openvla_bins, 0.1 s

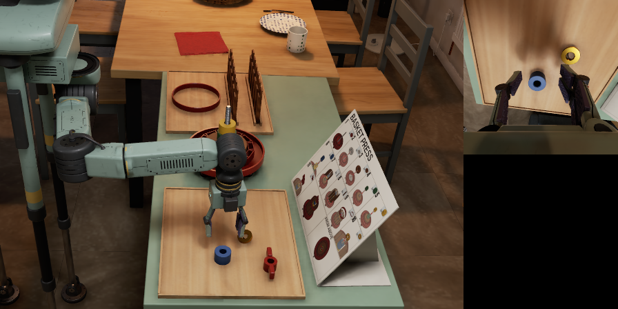R -19 190 1612, -7 80 60, 97 -8 22, 69. Base. Camera 1187, 7 -80 -59

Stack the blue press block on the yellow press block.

128 134 124 128 128 128 147 128 128 128
